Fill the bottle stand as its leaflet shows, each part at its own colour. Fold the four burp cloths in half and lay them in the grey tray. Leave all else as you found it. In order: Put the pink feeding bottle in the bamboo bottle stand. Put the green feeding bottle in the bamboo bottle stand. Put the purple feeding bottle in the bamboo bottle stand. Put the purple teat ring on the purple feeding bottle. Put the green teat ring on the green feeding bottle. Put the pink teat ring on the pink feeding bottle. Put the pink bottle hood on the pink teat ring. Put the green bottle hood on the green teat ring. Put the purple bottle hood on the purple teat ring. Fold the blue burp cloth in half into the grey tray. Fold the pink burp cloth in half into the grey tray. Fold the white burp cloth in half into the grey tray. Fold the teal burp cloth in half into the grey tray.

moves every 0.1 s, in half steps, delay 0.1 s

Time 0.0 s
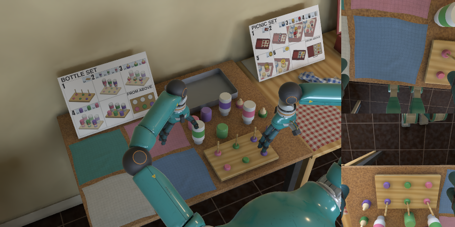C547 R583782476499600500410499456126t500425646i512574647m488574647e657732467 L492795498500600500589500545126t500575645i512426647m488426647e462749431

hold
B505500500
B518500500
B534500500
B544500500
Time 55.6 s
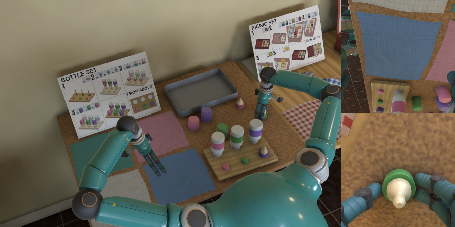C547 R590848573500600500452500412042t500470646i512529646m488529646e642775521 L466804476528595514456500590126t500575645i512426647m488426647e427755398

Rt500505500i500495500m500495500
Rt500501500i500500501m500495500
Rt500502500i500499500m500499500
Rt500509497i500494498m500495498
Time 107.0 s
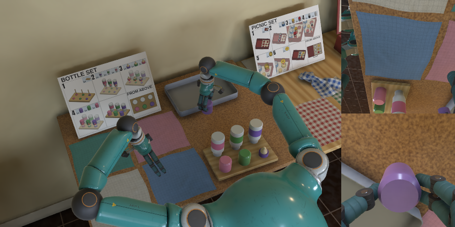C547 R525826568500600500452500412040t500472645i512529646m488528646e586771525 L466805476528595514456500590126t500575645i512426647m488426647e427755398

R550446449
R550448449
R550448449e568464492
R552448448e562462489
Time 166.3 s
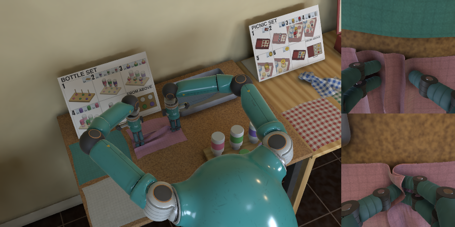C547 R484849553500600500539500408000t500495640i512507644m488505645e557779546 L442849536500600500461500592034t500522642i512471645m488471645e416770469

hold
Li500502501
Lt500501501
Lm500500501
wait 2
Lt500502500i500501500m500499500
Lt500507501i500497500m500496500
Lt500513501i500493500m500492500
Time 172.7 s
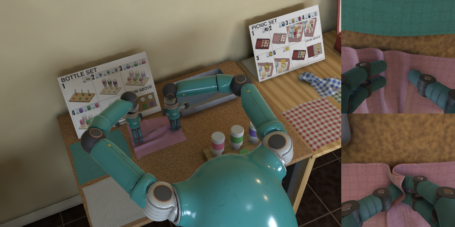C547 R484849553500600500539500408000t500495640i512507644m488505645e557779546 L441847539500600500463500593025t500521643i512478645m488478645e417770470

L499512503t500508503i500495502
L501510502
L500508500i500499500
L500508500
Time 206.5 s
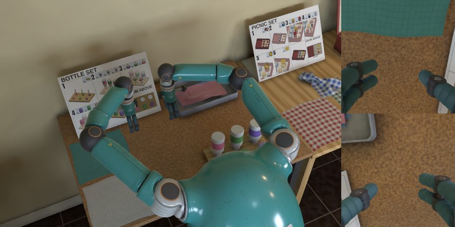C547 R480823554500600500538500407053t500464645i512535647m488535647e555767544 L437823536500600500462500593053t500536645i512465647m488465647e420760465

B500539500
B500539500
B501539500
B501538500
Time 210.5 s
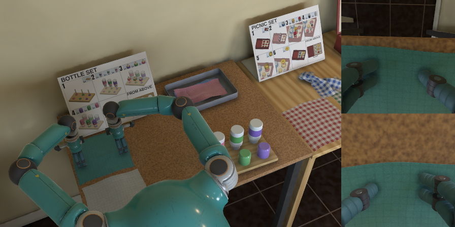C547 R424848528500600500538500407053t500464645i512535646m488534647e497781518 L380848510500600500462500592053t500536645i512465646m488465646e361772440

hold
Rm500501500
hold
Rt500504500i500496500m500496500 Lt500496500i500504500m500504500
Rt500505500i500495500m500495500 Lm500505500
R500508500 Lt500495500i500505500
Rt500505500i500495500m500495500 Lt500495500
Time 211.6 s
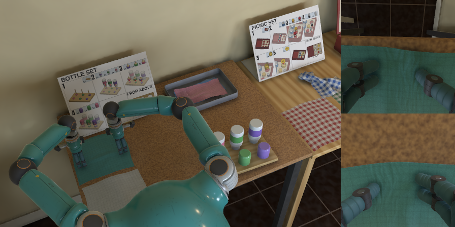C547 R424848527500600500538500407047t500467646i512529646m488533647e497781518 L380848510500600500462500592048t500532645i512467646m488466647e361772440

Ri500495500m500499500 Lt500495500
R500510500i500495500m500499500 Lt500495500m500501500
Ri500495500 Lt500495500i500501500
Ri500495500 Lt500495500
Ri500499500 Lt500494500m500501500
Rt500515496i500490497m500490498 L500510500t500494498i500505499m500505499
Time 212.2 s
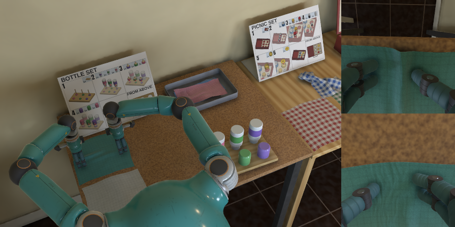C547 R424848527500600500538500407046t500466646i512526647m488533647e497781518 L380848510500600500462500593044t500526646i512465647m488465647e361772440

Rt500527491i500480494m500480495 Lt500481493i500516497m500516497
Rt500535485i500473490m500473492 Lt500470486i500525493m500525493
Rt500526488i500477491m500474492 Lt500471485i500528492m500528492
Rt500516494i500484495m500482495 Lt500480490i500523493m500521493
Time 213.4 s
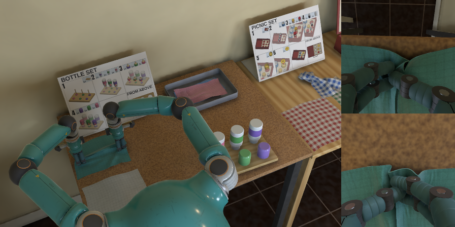C547 R424849527500600500538500407000t500501638i512498642m488507643e497781518 L380849510500600500462500592000t500497638i512487644m488488644e361773440

Ri500484491 Lt500484490i500520491
Rt500515491m500482492 Lm500519491
Rt500516490m500482491 Lt500484489
Lt500483489
Rt500517489i500483490m500481490
hold
Li500521490
hold
Lm500520491
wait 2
R501504502t500513491i500486492m500484492 L497502499t500486491i500519492m500517492
R501498502t500499500i500501499m500496498 L497498499t500502500i500507497m500506497
R501494502t500481506i500519503m500511502 L498494501t500520506i500494501m500493501
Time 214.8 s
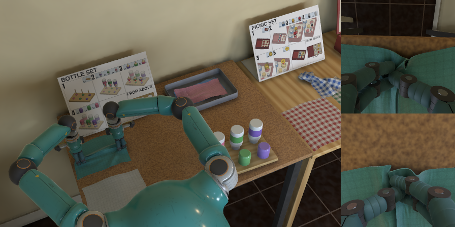C547 R424848527500600500538500407000t500501639i512498643m488506644e497781518 L380848510500600500462500592000t500497639i512488645m488489645e361772440

R501488502t500475506i500524503m500517502 L498488501t500527507i500489502m500488502
R500484500t500474506i500522503m500518503 L500484500t500525505i500487502m500487502
R500482500t500486503i500513502m500510502 L502482499t500513502i500492501m500492501
R500482500t500496501 L500482500t500504500i500497500m500497500
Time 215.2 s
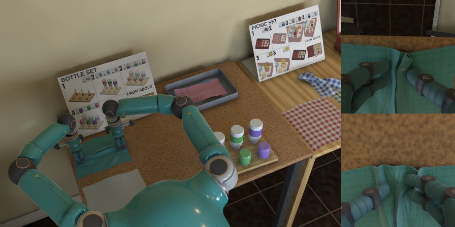C547 R424846528500600500538500407026t500477645i512520646m488521646e497779518 L380846510500600500462500592027t500523646i512478647m488478646e361771440

R500482500500498500500 L500482500
R500484500i500501500 L500484500
R500488500 L500488500
R500492500m500499500 L500492500
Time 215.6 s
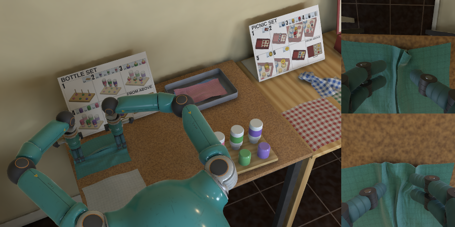C547 R424842528500600500538500408030t500476646i512523647m488524647e497777518 L380842510500600500462500592030t500524645i512477646m488477646e361770439

R500496500 L500496500
hold
hold
R500500500
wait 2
L502500499e505494504
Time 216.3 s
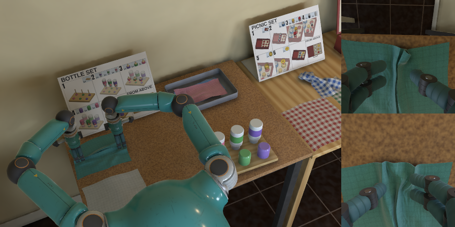C547 R424841528500600500538500408030t500476646i512523647m488523647e497777517 L380841510500600500462500592030t500524645i512477646m488477646e361769439

hold
hold
hold
R504486491t500498500i500502500m500502500 L504486491t500502500i500498500m500498500
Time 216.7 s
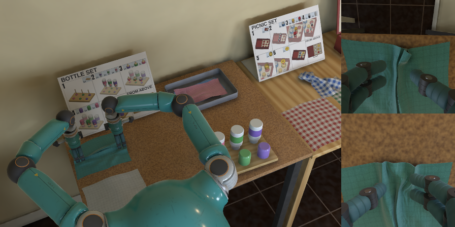C547 R424841528500600500538500408030t500476646i512523647m488523647e497777517 L380841510500600500462500592030t500524645i512477646m488477646e361768439

R508468480 L510470479
R512456467 L514458466
R517458455 L517458455
R524468445 L523466443
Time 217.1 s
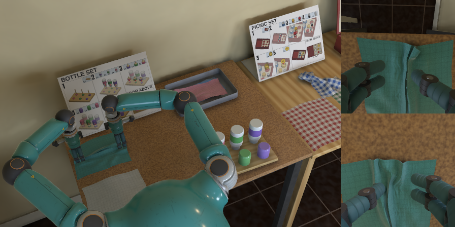C547 R426834522500600500538500408033t500474646i512525647m488524647e500773518 L383834504500600501462499592034t500526645i512475647m488475646e359765436

R527478434 L527478434
R529484429 L529482429
R529484429 L528484427e485480454
R529484429 L528486427
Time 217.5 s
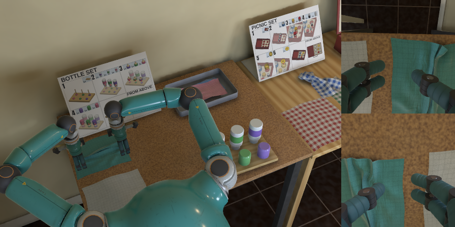C547 R432829508500600500538500408034t500474646i512525647m488525647e505769519 L388829490500600501462499592034t500526645i512475647m488475646e355761426

R529486429500502500500e509476495 L529486429
R528488432 L527486430
R527486434 L526486433e492486459
R523486441 L523486441
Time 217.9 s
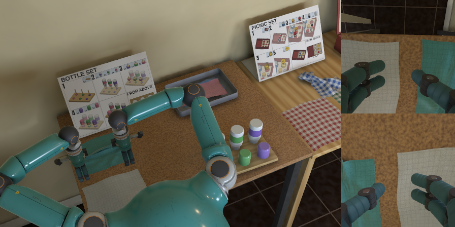C547 R438826492499600500538501407034t500474646i512525647m488525647e507764518 L395826474500600501462499592034t500526645i512475647m488475646e352758415

R521490449 L521490449
R516494458 L516492458
R512492467 L512492467
R506496481 L508496480
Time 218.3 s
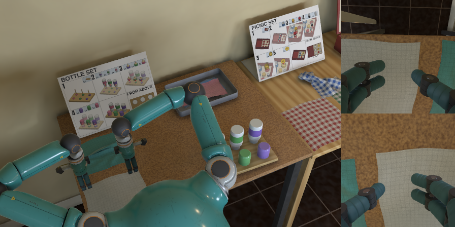C547 R442824481500600500538500407034t500474646i512525647m488525647e507761517 L399824464500600501462499592034t500526645i512475647m488475646e351756408

hold
hold
hold
B499500500
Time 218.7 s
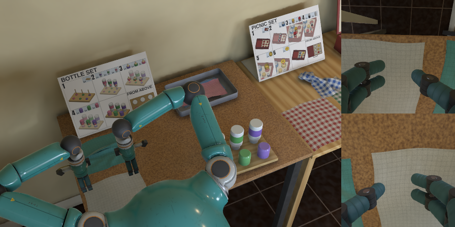C547 R442823480500600500538500407034t500474646i512525647m488525647e507760517 L400823462500600500462500592034t500526645i512475647m488475646e350755406

B490500500
B477500500
B467500500
B467500500
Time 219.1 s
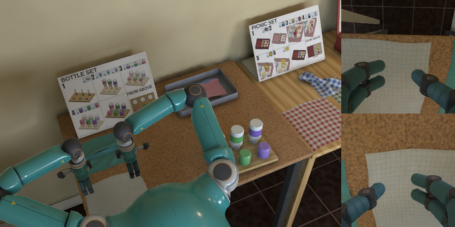C547 R445824475500600499538499407034t500474646i512525647m488525647e509760513 L402824457500600500462500592034t500526645i512475647m488475646e352756403

B478500500
R498502505
hold
hold
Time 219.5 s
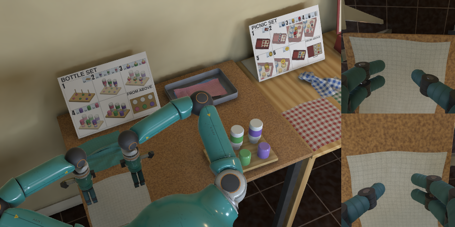C547 R449823467500600500538500407034t500474646i512525647m488525647e513760504 L406823449500600501462500592034t500526645i512475647m488475646e357755393

hold
hold
hold
hold
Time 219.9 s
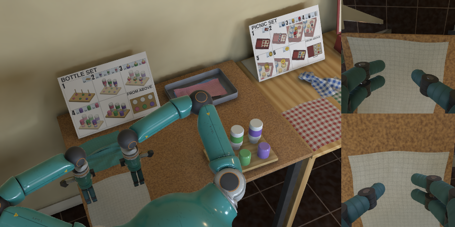C547 R449823467500600500538500407034t500474646i512525647m488525647e513760505 L406823450500600500462500592034t500526645i512475647m488475646e356755394

hold
hold
R500512500 L500512500
R500524500 L501524502
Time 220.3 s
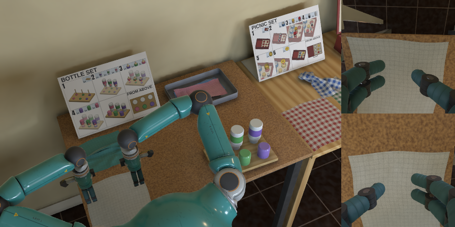C547 R448823468500600500538500407034t500474646i512525647m488525647e513760505 L406823450500600500462500592034t500526645i512475647m488475646e357756394

R502536499 L501536502
R502542499 L503542501
R502546499 L503546501
R502544499 L504544503500500500500
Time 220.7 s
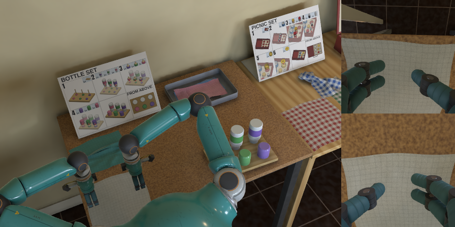C547 R449832467500600500538500407034t500474646i512525647m488525647e512764506 L406832450500600500462500592034t500526645i512475647m488475646e356758396

R503544501499498498500 L502542504
R500540500 L501540502
R500536500 L501536502
R500530500 L500532500500500500500e501508511
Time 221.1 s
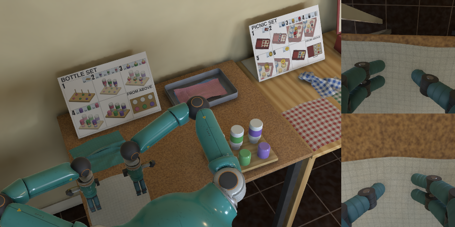C547 R449841467501600499538499408034t500474646i512525647m488525647e511770507 L406841450500600500462500592034t500526645i512475647m488475646e355762399

R500528500 L500528500e500506509
R502526499 L502524499e499508507
R500520500 L500520500e498510505
R500516500 L500516500e501506506
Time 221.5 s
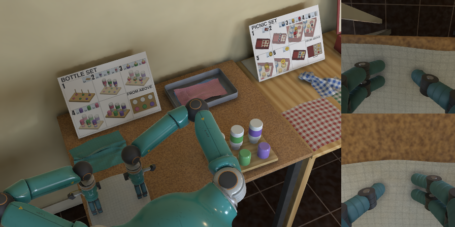C547 R449847467501600499539499408034t500474646i512525647m488525647e510773507 L407847450500600500462500592034t500526645i512475647m488475646e355764402

R500512500 L500512500
R500510500 L500510500
Rm500501500
hold
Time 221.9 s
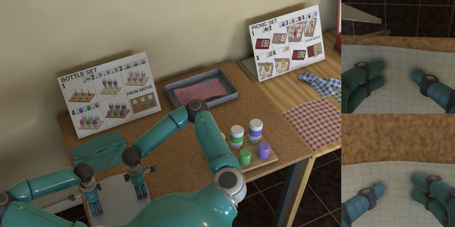C547 R449848467500600500538499408034t500473646i512525647m488524647e510774507 L407848450500600500462500592034t500526645i512475646m488475646e355765402

hold
Rt500505500i500495500m500496500 Lt500496500i500504500m500504500
hold
hold
Rt500499500i500495500m500495500 Lt500501500i500505500m500505500
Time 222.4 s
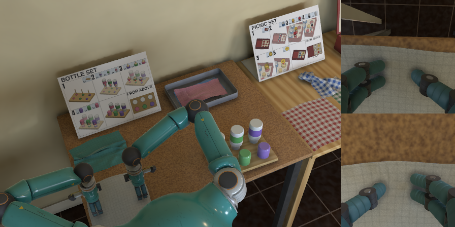C547 R449848467500600499539499408031t500475646i512524647m488523647e510774507 L407848450500600500462500592033t500526646i512475646m488476646e355765402

Ri500499500 Li500501500m500504500
Rm500495500 Lm500504500
Rt500502500i500499500m500499500 Lt500493498i500504499m500504499
Rt500514496i500490497m500490497 Lt500480493i500514496m500513495
R500510504500502500500t500526489i500480493m500481493 Lt500469487i500523492m500522491
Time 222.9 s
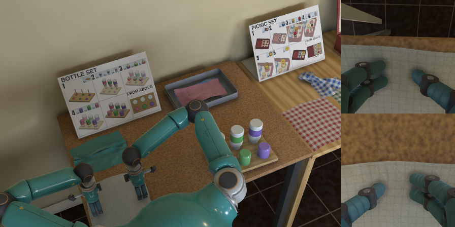C547 R449848467500600499539499408031t500474646i512523647m488523647e510775507 L407848450500600500462500592029t500524645i512476646m488480646e355765402

Rt500533483i500474489m500473489 Lt500472486i500525490m500523490
R498506505t500524487i500480491m500476490 Lt500482491i500519492m500517493
Rt500510496i500489497m500487496 Lt500517510i500489507m500487507
Rt500502502i500495500m500494500 Lt500517510i500488507
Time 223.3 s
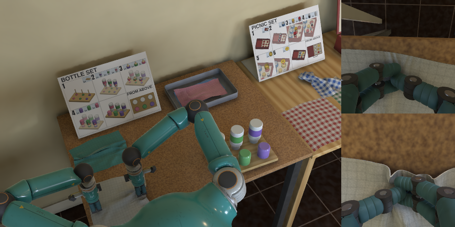C547 R449850468501600499538499407000t500501635i512503640m488504640e510775507 L406849451500600500462500592000t500500636i512495640m488496640e355765403

Rt500498504i500499502m500498502 Lt500516508m500488505
Rt500496504i500501502m500501502 L500500500t500509503i500490503m500490503
Rt500498503i500499501m500500501 Lt500508503i500491503m500492503
Ri500498500 Li500492503m500493502
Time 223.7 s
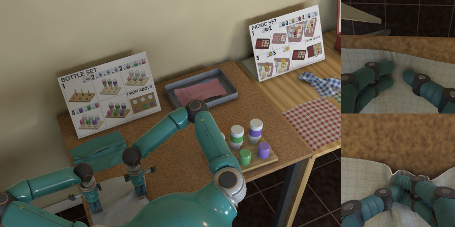C547 R449849468500600499538499407000t500499639i512504643m488503643e510775507 L406849451500600500462500592011t500515644i512487645m488486645e355765403

R500502500t500500501m500498500 Lt500506502i500491503m500492502
Ri500497500 Li500491503
Rt500499501i500498500 Lt500507502i500491503m500493502
Rt500498502i500499500m500500501 Lt500509502i500489503m500492502
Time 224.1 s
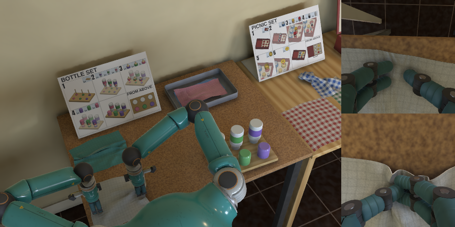C547 R449849467500600499538499407000t500498640i512503644m488503643e510775507 L407848451500600500462500592014t500516645i512485646m488484646e356765403

R500498500t500496503i500502501m500502501 L499498498t500511502i500487502m500490502
R500488500t500489504i500509502m500509502 L499490498t500507501i500487502
R498478501t500483504i500515502m500515502 L498478501i500490501m500496500
R499470503t500483504i500514502m500515502 L500468504t500498499i500502499m500503499
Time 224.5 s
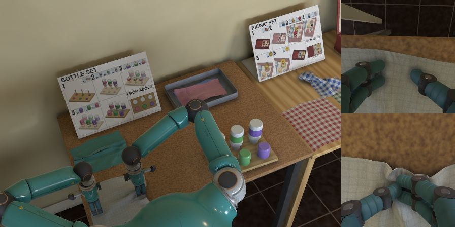C547 R449847467501600499538499407000t500492643i512508645m488508645e510774507 L406847451500600500462500592034t500525646i512474648m488475648e355765402

R498470510t500490502 L496468513t500496499i500507499m500505499
R496474518500502500500 L491474527500502500500
R492476524i500502500 L491480534
R492476529500502500500 L489482535500502500500m500502500
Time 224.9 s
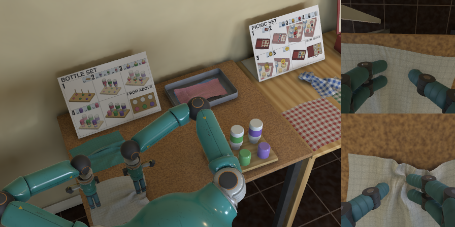C547 R448841470500600499537499407023t500479646i512519647m488520646e512771507 L405840455500600500463500593026t500522646i512478647m488479647e356762402

R492478529500502500500 L489480535500502500500
R493480526500502500500 L492482533500504500500
R494484523500502500500 L492484529
R495486521 L490486525
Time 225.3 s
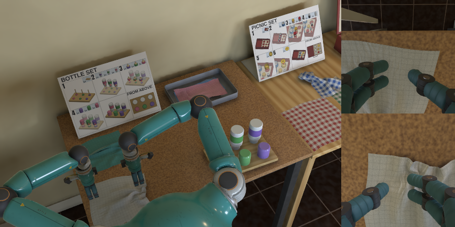C547 R447836476500600499536499407024t500479646i512520647m488520647e514769507 L403836462500600500465500594025t500522645i512479647m488480647e357762405

R495486516503502501500 L493488522
R496488513 L495490516500502500500e506490508
R497494508500502500500 L497494511
R499498503
